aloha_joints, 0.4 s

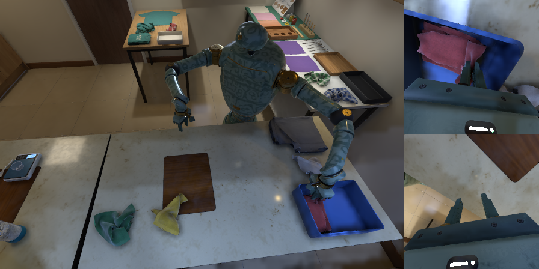R joints 98 28 -86 86 123 -112 -1, 564 -134 148, 0 0 -100, 100 9 0, 44. L joints 67 83 -68 76 107 -81 -30, 454 636 60, 12 10 -99, -72 -68 -16, 7. Torso joints 239. Base. Camera 1045 393 981, -48 -38 -79, -62 79 -1
[1.167, 1.445, -1.192, 1.323, 1.869, -1.413, -0.518, 0.06, 1.718, 0.489, -1.503, 1.503, 2.143, -1.957, -0.009, 0.40, 0.239, 0.000, 0.000, 0.000]

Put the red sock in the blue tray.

[1.162, 1.440, -1.195, 1.320, 1.872, -1.411, -0.517, 0.04, 1.717, 0.489, -1.503, 1.503, 2.143, -1.957, -0.009, 0.40, 0.239, 0.000, 0.000, 0.000]
